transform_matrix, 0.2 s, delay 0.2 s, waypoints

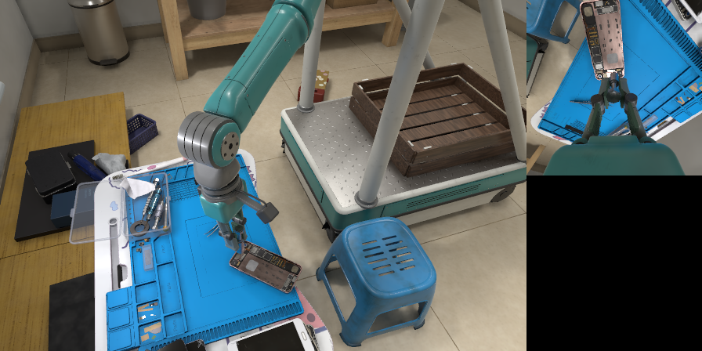R 784 498 79, -10 11 -99, 77 64 0, 14. Camera 859 896 673, -21 -66 -72, -95 30 1
matrix: -0.632 0.769 -0.096 0.784 0.761 0.639 0.111 0.498 0.147 -0.003 -0.989 0.079; gripper: 0.014

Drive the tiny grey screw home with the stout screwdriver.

matrix: -0.626 0.774 -0.095 0.783 0.766 0.634 0.111 0.498 0.147 -0.003 -0.989 0.077; gripper: 0.005
